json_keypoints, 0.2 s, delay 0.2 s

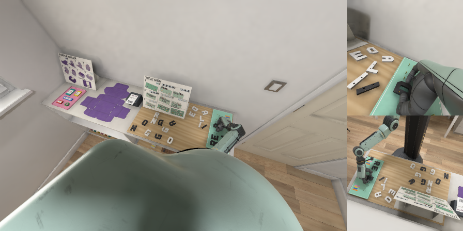R 668 51 34, -11 26 -96, 94 35 -1, 20, tips 21 30 129, 23 83 131, 8 54 76, -13 52 67. Base. Head 41 58. Camera 82 45 937, 40 34 -85, 65 -76 0
{"arm": {"points": [681.4, 19.5, 149.0, 649.2, 44.0, 34.3, 686.3, 58.0, 33.7], "thumb": [21.4, 29.5, 128.9], "index": [22.6, 82.8, 130.5], "middle": [7.8, 53.8, 75.9], "ring": [-13.5, 52.1, 67.1]}, "base": [0.0, 0.0, 0.000], "head": [0.708, 1.018]}

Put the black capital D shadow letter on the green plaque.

{"arm": {"points": [682.0, 19.1, 151.3, 649.1, 43.3, 36.6, 687.5, 57.8, 36.0], "thumb": [21.4, 28.6, 128.9], "index": [22.7, 83.7, 130.6], "middle": [7.9, 53.0, 76.5], "ring": [-13.5, 52.2, 67.2]}, "base": [0.3, 0.0, 0.000]}
